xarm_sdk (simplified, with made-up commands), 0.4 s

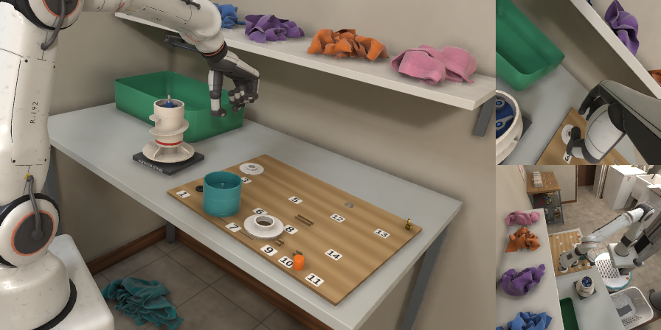R 649 262 166, 4 -9 -99, 95 32 1, 19, tips 24 39 155, 24 95 157, 9 62 105, -14 57 93, -30 55 85. Base. Camera 19 -666 572, 54 71 -44, 82 -57 8
arm.set_servo_cartesian([649.1, 261.5, 165.6, 179.5, 5.8, 108.9])
arm.set_gripper_position(117)
arm.move_thumb(24.4, 38.5, 154.7)
arm.move_index(24.0, 95.1, 156.8)
arm.move_middle(8.8, 62.2, 105.2)
arm.move_ring(-14.0, 56.6, 93.4)
arm.move_little(-30.5, 55.1, 84.6)
base.move(0.0, 0.0, 0.0)

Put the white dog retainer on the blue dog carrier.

arm.set_servo_cartesian([688.1, 215.7, 110.4, 178.2, 1.4, 121.4])
arm.set_gripper_position(114)
arm.move_thumb(24.5, 38.6, 154.7)
arm.move_index(23.6, 95.2, 157.0)
arm.move_middle(8.7, 62.2, 105.3)
arm.move_ring(-14.0, 56.6, 93.5)
arm.move_little(-30.2, 55.1, 84.7)
base.move(0.1, 0.0, 0.0)
